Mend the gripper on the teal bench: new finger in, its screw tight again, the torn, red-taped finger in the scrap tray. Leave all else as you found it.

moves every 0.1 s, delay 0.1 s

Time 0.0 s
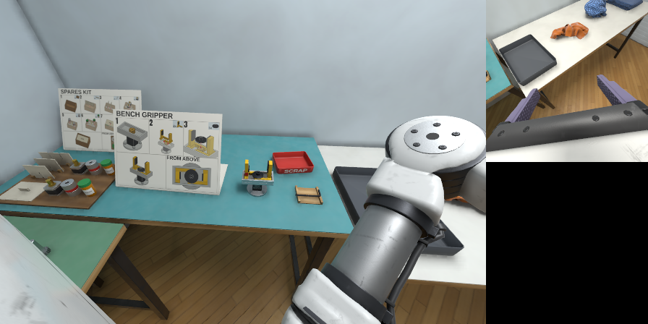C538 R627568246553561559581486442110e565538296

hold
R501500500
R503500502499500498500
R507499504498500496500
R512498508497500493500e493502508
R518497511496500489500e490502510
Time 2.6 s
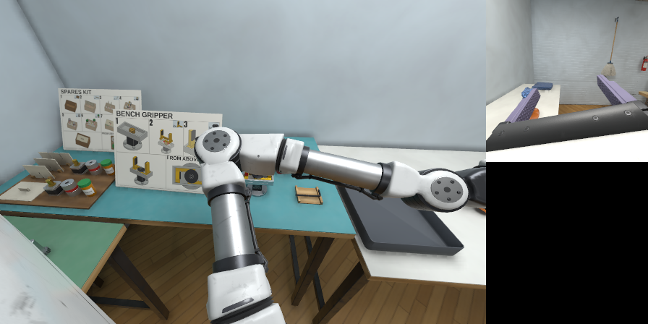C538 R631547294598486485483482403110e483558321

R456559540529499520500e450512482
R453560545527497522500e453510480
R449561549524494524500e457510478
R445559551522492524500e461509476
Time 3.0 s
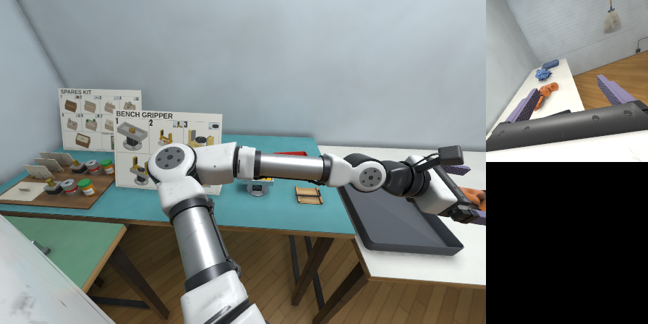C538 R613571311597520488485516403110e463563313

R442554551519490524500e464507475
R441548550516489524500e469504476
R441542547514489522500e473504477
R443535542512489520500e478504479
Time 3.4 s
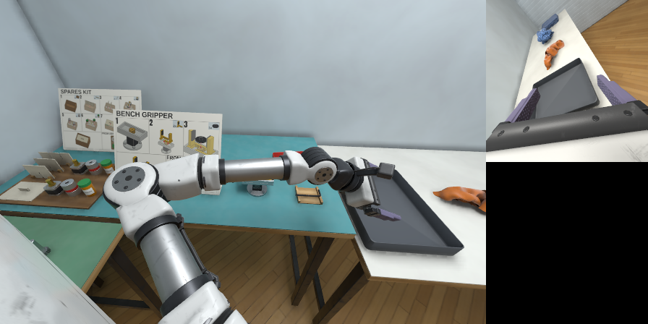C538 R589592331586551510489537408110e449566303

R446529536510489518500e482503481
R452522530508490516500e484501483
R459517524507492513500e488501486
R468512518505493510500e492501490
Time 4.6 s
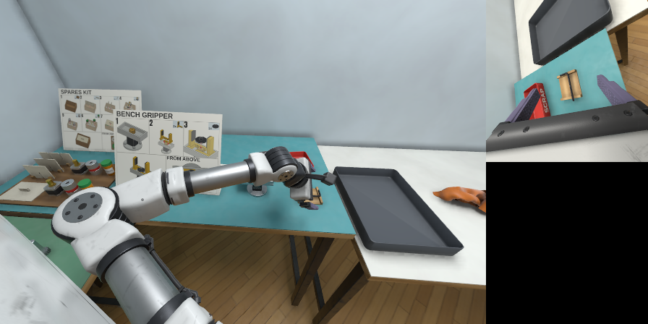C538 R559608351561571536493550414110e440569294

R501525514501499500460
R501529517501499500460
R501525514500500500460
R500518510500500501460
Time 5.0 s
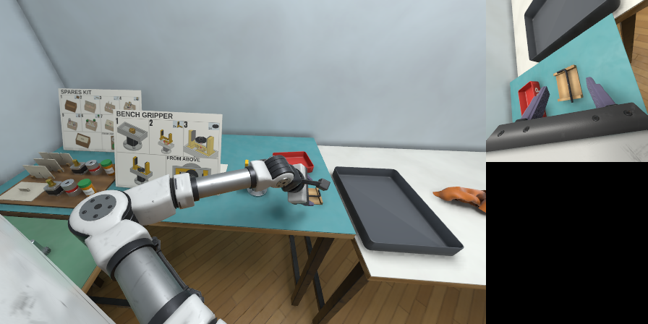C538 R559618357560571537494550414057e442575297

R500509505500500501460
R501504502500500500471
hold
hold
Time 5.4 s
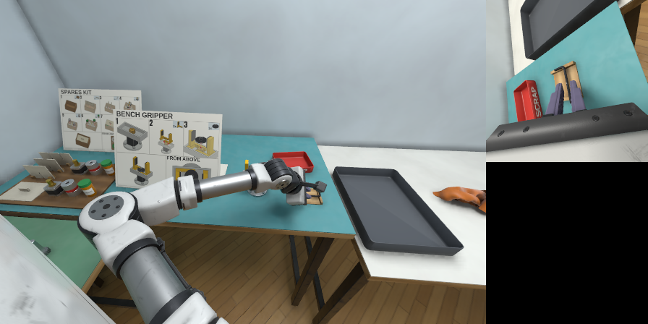C538 R559621358560571537494550414014e443576298

R500505503500499500500
R500511507
R500515510
R500516511
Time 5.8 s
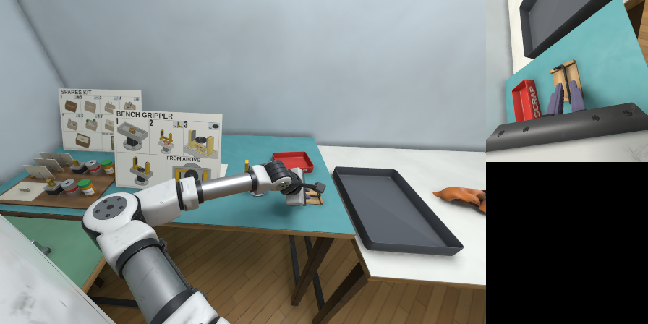C538 R559625361560571537494550414014e444578299

R500514509
R500512506
R500507503
hold
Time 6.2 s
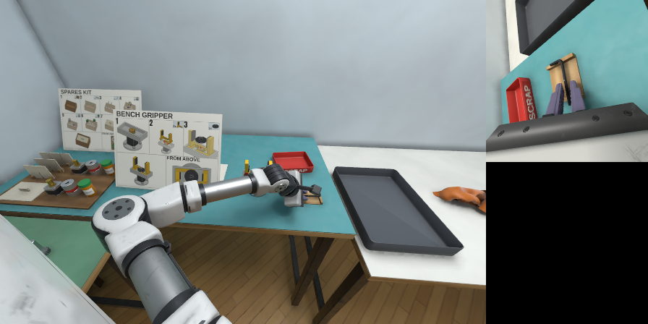C538 R559629364560571537494550414014e445581300

hold
R500501500500500500486
hold
hold
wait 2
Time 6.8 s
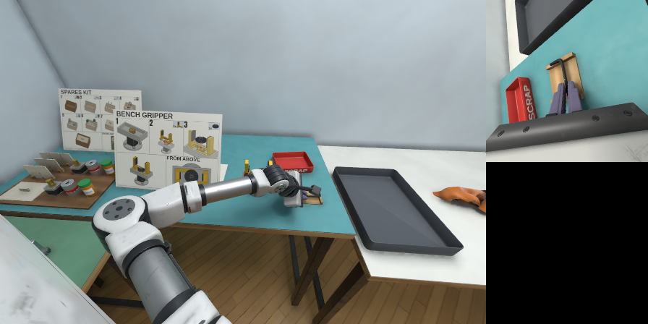C538 R559629364560571537495550414005e445581300

hold
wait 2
R500490500
R499480500499499500500
R492473495493493499500
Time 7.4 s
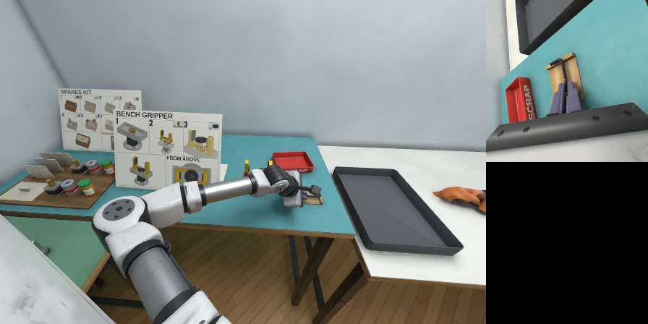C538 R559627363560571537495550414005e444579300

R483475488486486498500
R473480481478478496500
R467485476472473493500
R464486476470470490500
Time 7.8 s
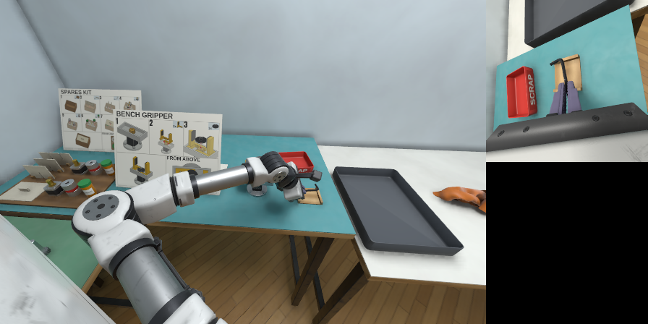C538 R551618358555577534517529406005e439572293

R465485479470469486500
R466484484472469482500
R468484488473470479500
R469484491474470477500
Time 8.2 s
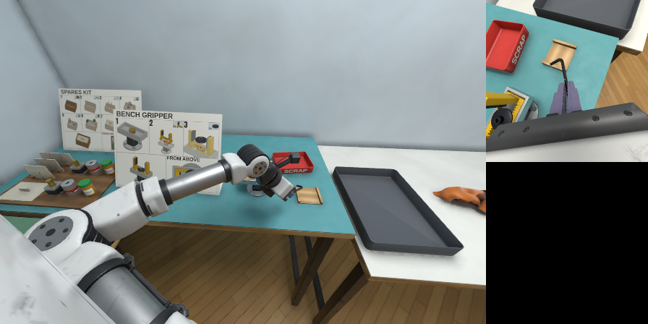C538 R537612349558577526558483420005e430574278

R469483494476469476500
R469482499479469474500e483515453
R470481503483470473500e486516454
R472482508487471472500
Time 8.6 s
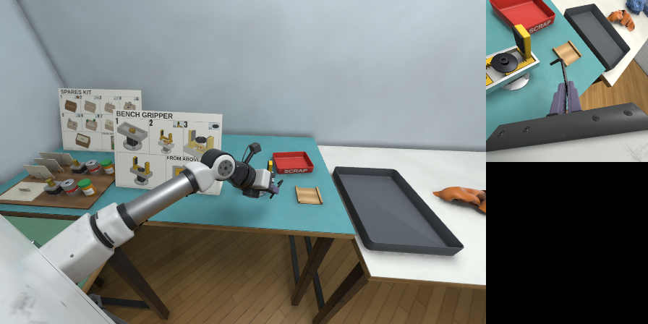C538 R525604348571563532570440462005e423580260

R476483512490473473500e494526464
R482492518493480479500e498525481
R489500524496487487500e500516498
R495506525498493494500
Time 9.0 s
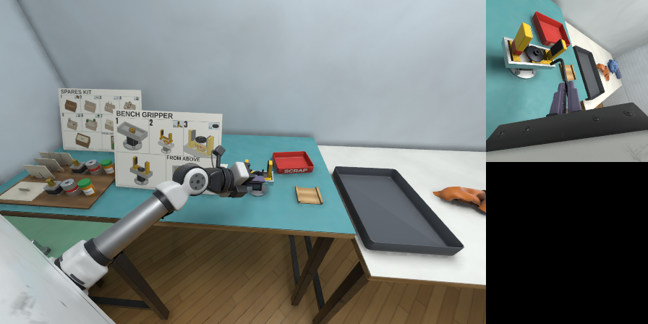C538 R515599353576543549553415493005e422589252

R500508520500497498500
R501505511
R500503504
hold
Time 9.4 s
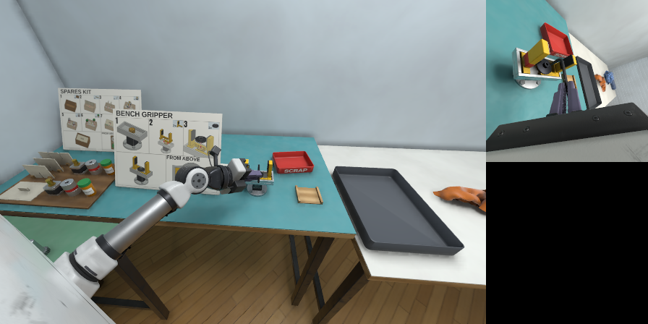C538 R515601360575540553550414495005e422590255

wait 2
R500502501499500500500
R499504501499499499500
R500505502
R501504502
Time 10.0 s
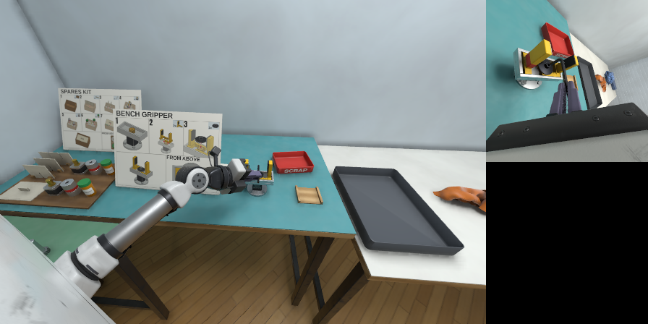C538 R515602361575541553550413497005e422591255

R501503501
R500502500
R500501500
R501501500
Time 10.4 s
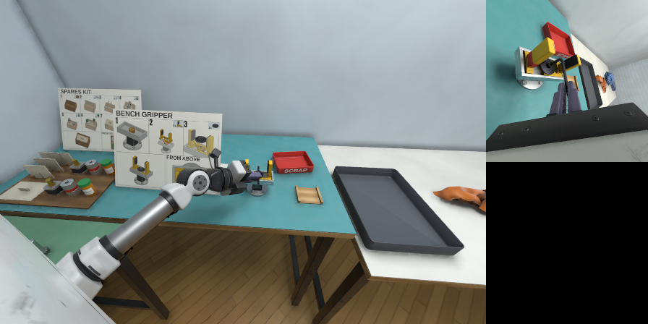C538 R515603361575540553549413497005e422591255

R500501500
R499501499
hold
R501500499
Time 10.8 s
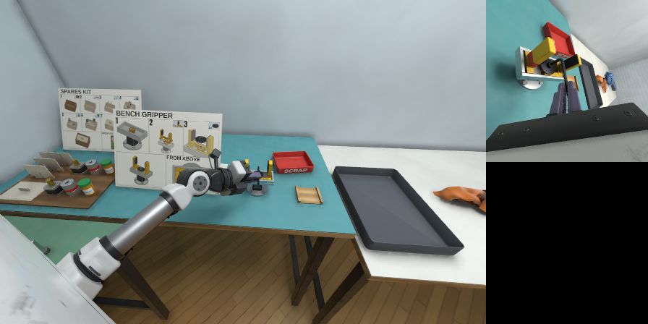C538 R515604361575540553549413496005e422592255

R500500499
R499501498
R500502499499500500500
R501502499
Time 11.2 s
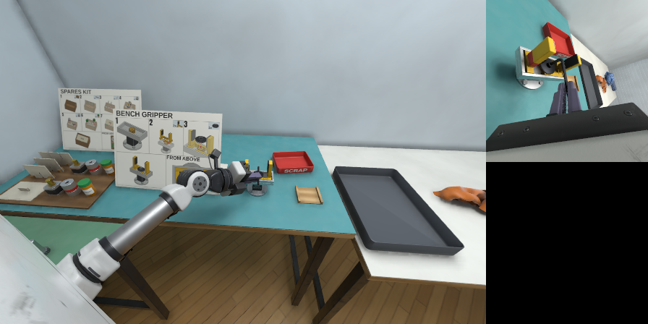C538 R515604361575540553549413496005e422592255

R501503500
R501504501
hold
hold
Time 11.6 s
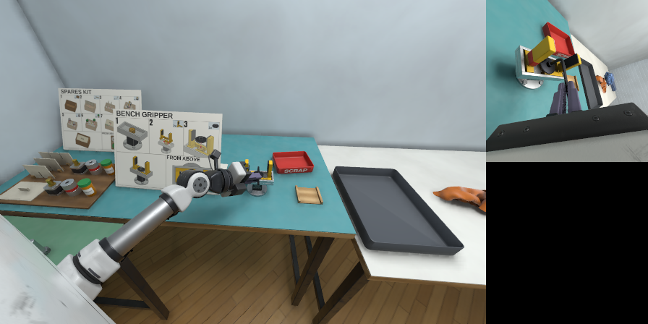C538 R515604361575540554549413496005e422592255

R500501501
R500498501
R500496500
R500494500
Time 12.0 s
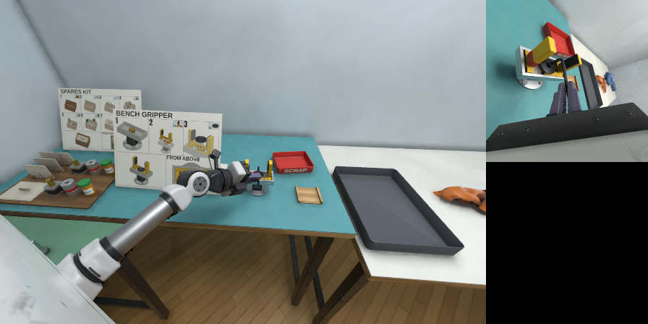C538 R515603361575541553549413497005e422590255

R500494500
R500495500
hold
hold
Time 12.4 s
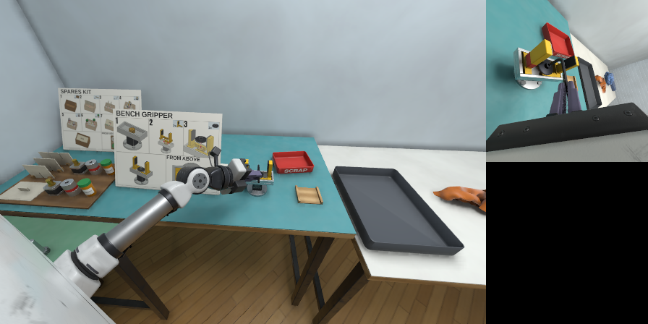C538 R515601361574541553550413497005e422589255

hold
R499501500
R499503500500500498500
R499504500
R500504501
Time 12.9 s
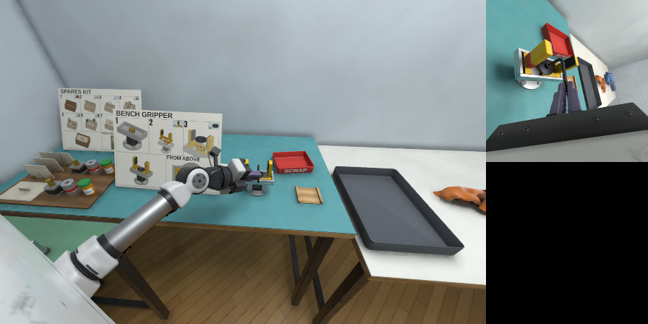C538 R515602361575540553548412497005e422592255

R501503502
R501503501
hold
R501501500
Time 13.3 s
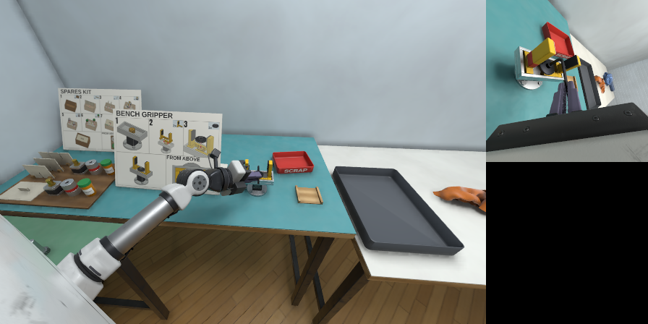C538 R515603361575539553548412497005e422592255

R501501500
R499501499
hold
R500501499
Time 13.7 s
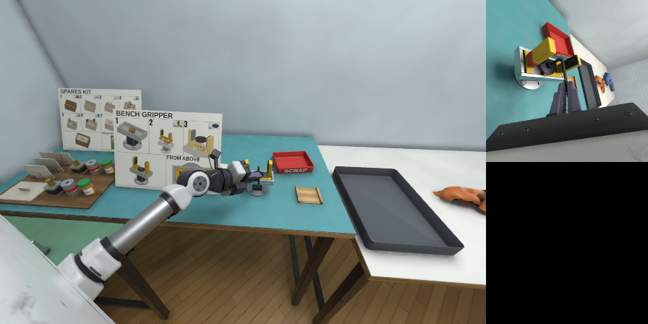C538 R515604361575539553548412497005e422593255

hold
R500501499
hold
R500501498
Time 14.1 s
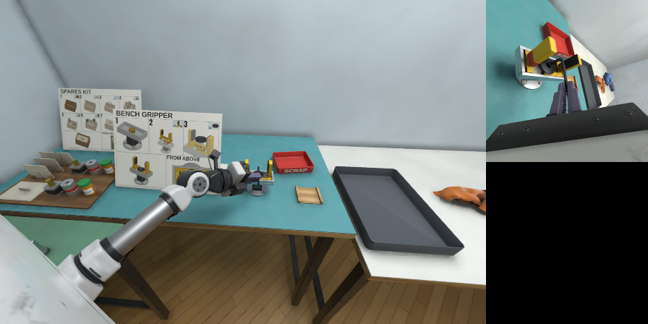C538 R515604361575539553548412497005e422592255

R500502499
R500503500499500500500
hold
R500501500
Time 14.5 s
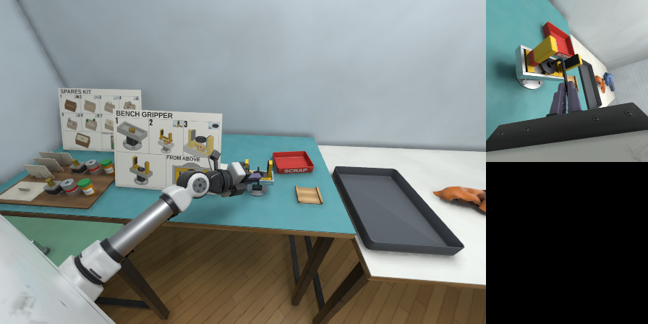C538 R515605361575539553548412497005e422593255

hold
hold
R502500500500495500500
R505500500500490500500
R506500500500487500500
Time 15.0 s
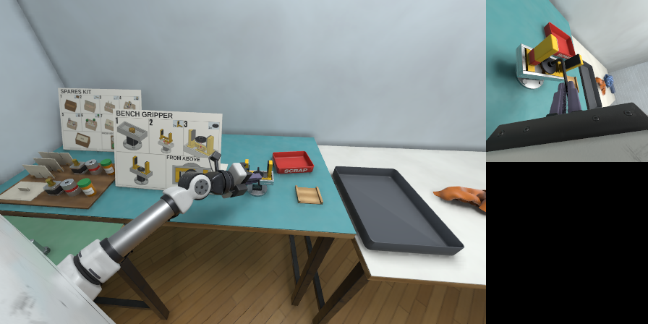C538 R516605361571539558548412500005e422586254

R505499500499488500500e503429501
R506500499499490500500e504455503
R508501498499492499500e501500504
R508500499499491499500e498538505
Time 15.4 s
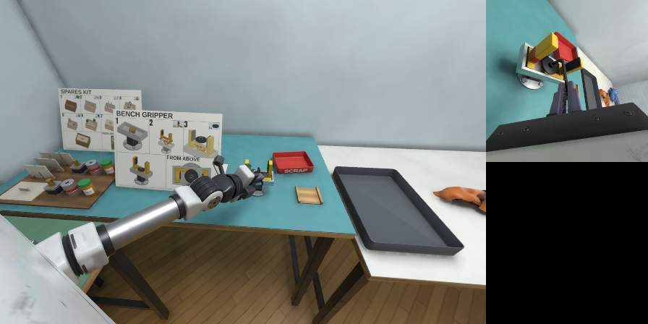C538 R518605361561540569548413508005e422571255

R509500500499490499500
R510500501499489499500
R510500501500489499500e505542514
R510499501500489499500e507532517
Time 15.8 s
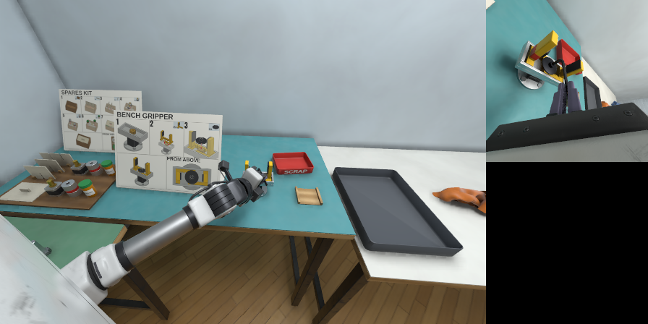C538 R520606362549539578546413516005e423592258

R509499502499489499500e507525519
R509499502499490498500e510520521
R509499502500490499500e511518523
R509499502500491499500e510513522
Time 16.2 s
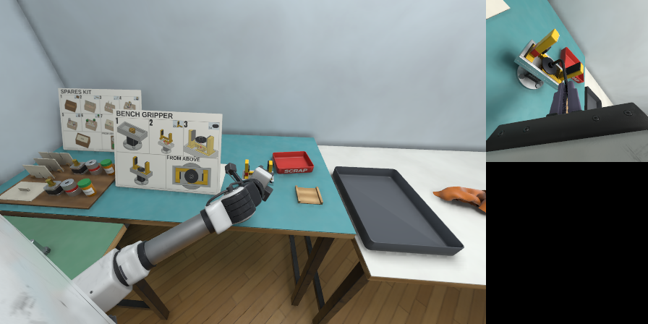C538 R522605363535539585542412523005e427600267

R506499501500495499500
hold
hold
hold
R502500499500503499500
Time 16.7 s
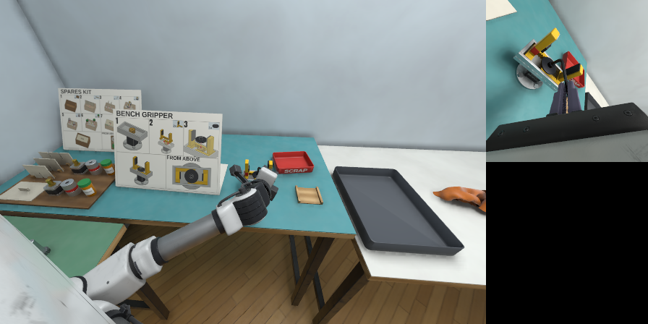C538 R523605363530539587541412526005e428602270

R500499499500505499500
R500498499500505499500
R500497499500503500500
R501496500
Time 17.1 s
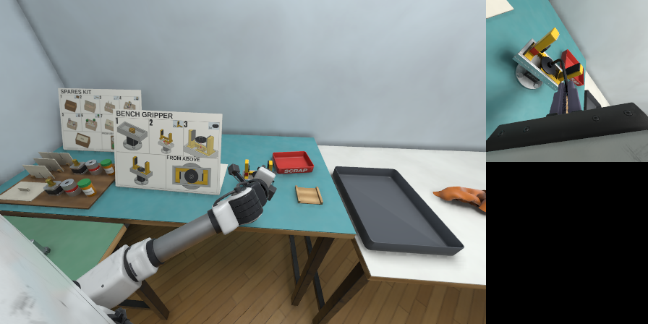C538 R523605363534540585541412524005e427600268

R501495500
R501494500
R500495500
R499496500
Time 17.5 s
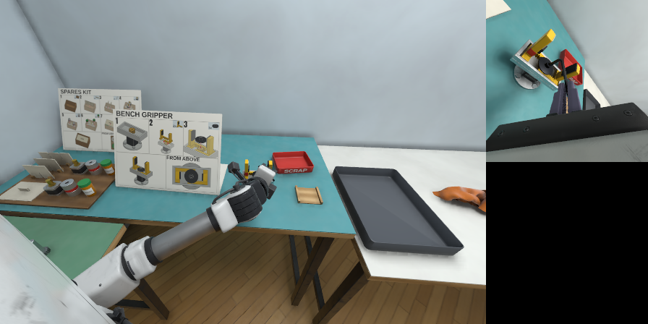C538 R523603363535539585542412524005e427599268

hold
R500500500
hold
hold
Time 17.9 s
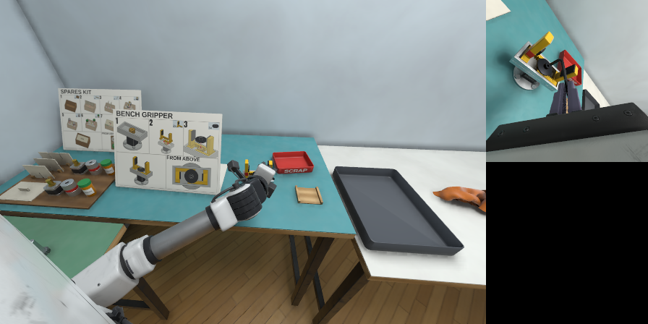C538 R523602363535539585542412524005e427599268

R503497494
R508493486
R513489480499506504500e496480500
R517488478498514510500e493458498
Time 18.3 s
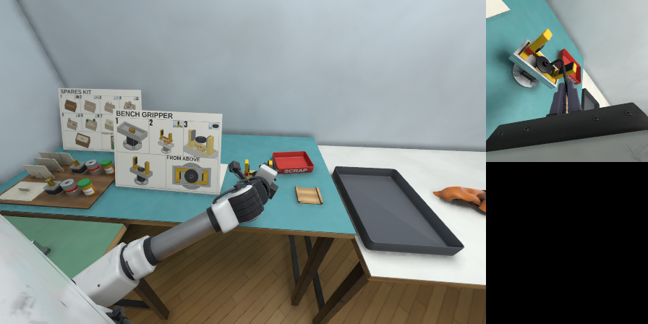C538 R525601359535540585542412524005e427596269

R517489480497523518500
R516491484495530523500
R516492489497534526500e506421499
R516492492500536527500e513442509
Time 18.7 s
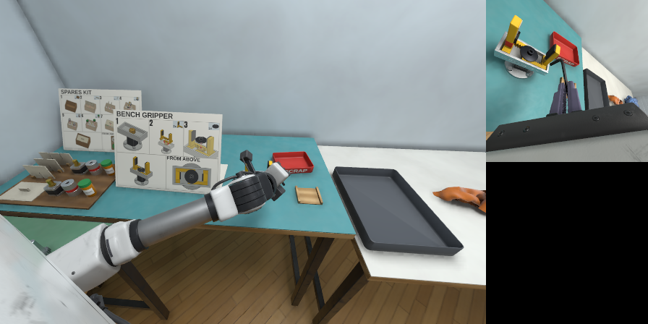C538 R532597352549555568569428509005e426567268

R517495496505537527500e514471520
R518498500509537527500
R518501503513537526500
R518502504515536525500
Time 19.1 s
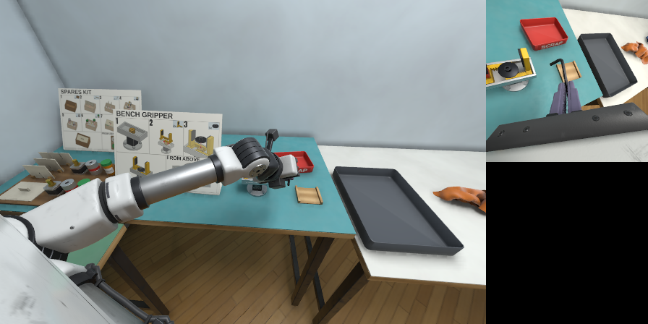C538 R540595350554571546584460463005e432558278

R517504506517536524500
R518507507518536524500
R519516511520536521500
R521526514523536517500
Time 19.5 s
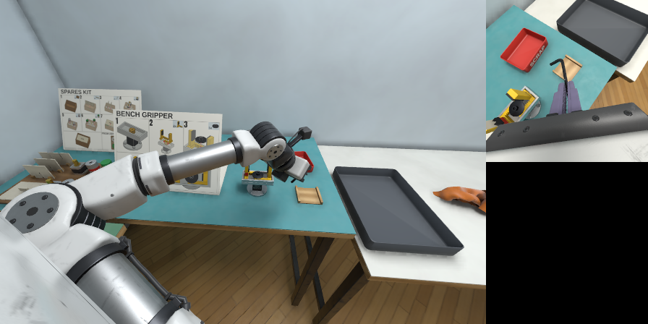C538 R547597353549579537559501420005e440558290

R522536518525536512500
R523542519526535508500
R521543517523531505500
R516541514519524504500
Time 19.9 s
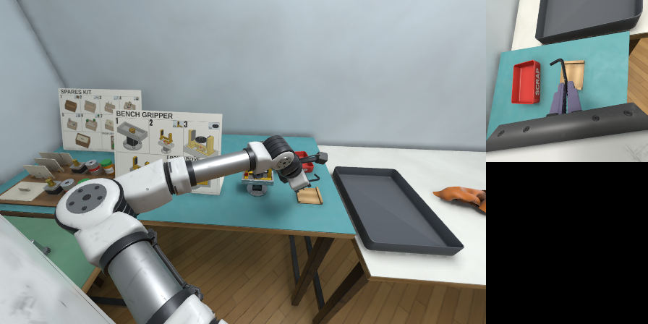C538 R556612360556574537512538408005e443571298

R510534508512515503500
R504526503
R501516500501502500500
hold
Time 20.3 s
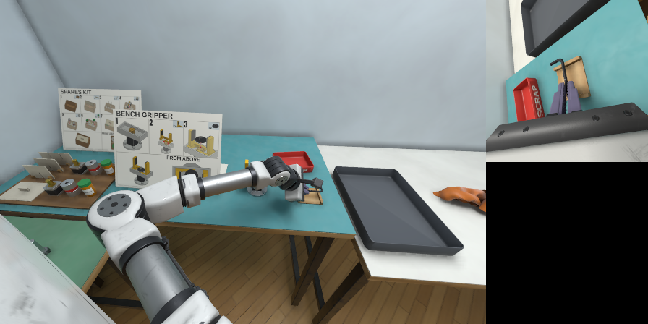C538 R559625364560571537494550414005e445579300

hold
hold
R500503500498500499500
R500507500497500499500
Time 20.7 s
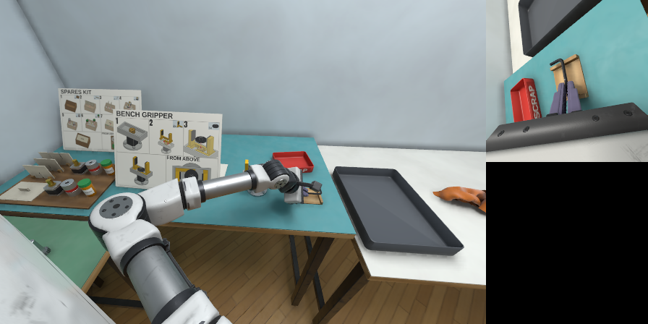C538 R559626364561571536494550414005e444579300

R500509500497500498500
R500508500497500499500
hold
R500502500499500500510
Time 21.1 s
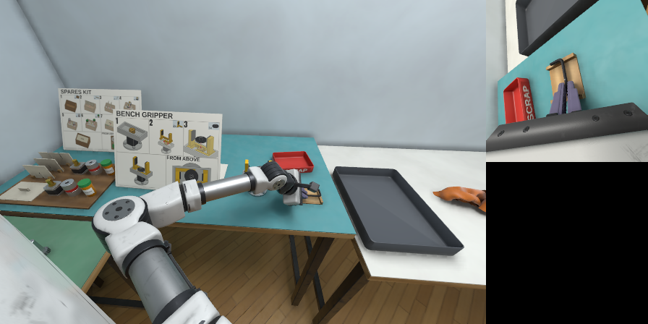C538 R559629364562571533494546412005e445582300

hold
hold
hold
R500498499
R499486493
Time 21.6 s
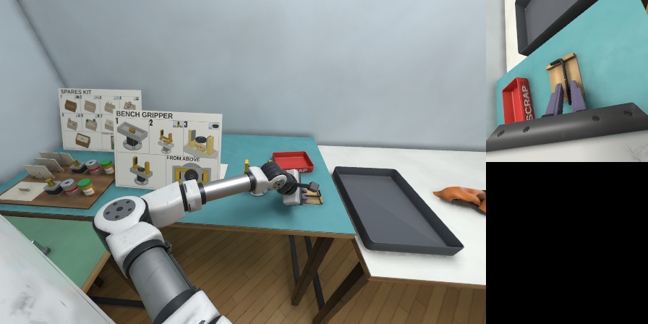C538 R559629364562571533494546412015e445582300

R497472488501500501500
R489461488500498502500
R480456491498496503500
R472452496496494504500
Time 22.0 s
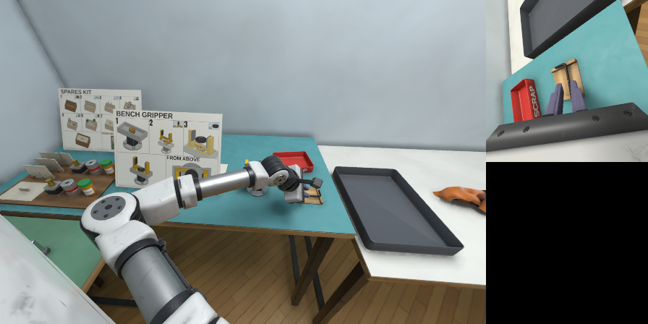C538 R556617360560572534495546411015e441572296

R467450499494492506503
R460454506491487510500
R454461513487482514507
R450472520483477518500e518458503
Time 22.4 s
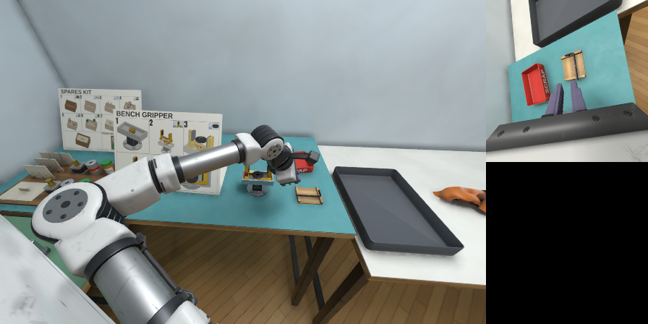C538 R542598360546582534504537407015e441555290

R449483525479473520500e525476519
R454500528476472519500e530495532
R462513527476473516500e533505537
R471521523479477513500e531505532
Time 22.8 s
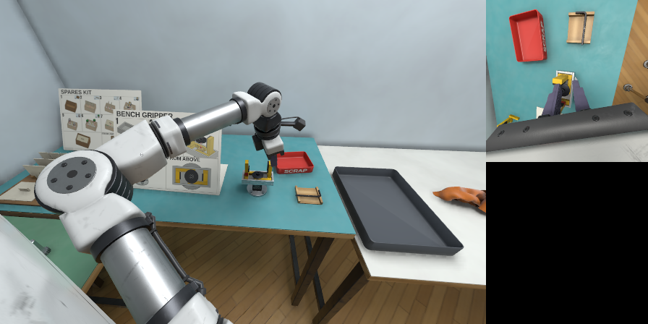C538 R523593369514597518532513406022e452551300

R479522518484482511500e527504526
R488521511491489507500e516505516
R495520505
R499513502
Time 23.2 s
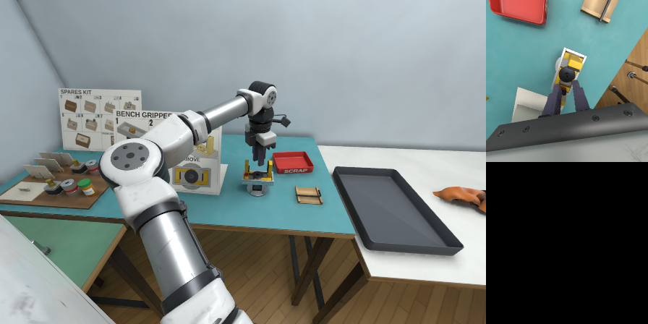C538 R516601376501600500551500414022e458553307

hold
R500500500500500500500
hold
R500501500
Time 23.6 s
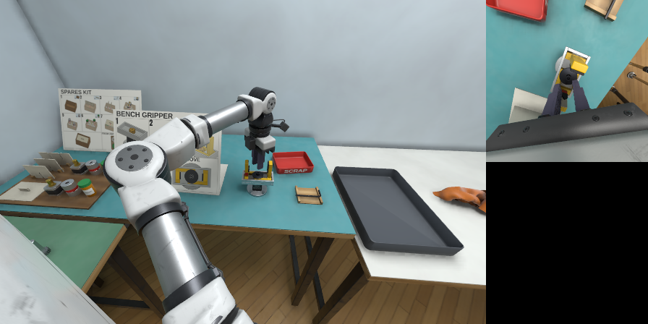C538 R516603376500600500551500414022e458554307

R502506499
R503512498
R503516499
R502517499
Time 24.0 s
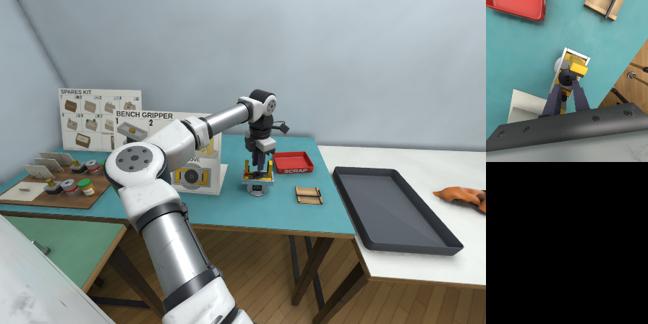C538 R516606375500600500551500414022e458555307

R501516499
R500513500
R500507500
hold
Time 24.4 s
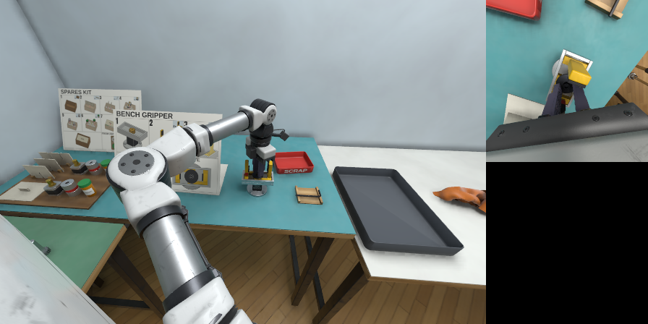C538 R517612375500600500551500414022e457558308

hold
R500499500500500500478
hold
hold
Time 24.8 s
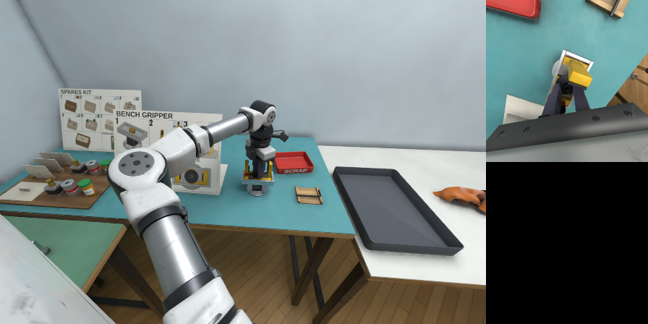C538 R517612375500600500551500414018e457558308

hold
hold
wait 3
R501500499500478500500
R501500499500456500500
